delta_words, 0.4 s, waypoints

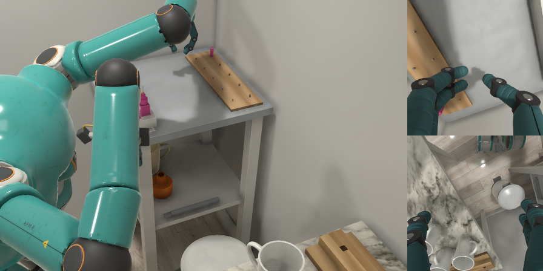R -132 656 705, 0 100 0, 0 0 100, 126, tips 0 -75 146, 12 74 147, -12 74 147. L -60 726 1419, 0 100 -1, -100 0 6, 21, tips 0 20 146, 12 -18 147, -12 -18 146. Base. Camera 847, 1 60 80, 100 -2 0

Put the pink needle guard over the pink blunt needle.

R right 0 L right 85 down 40 away 129 cw 21 tipright 1 close 1t500500500i500500500m500500500 B500500500
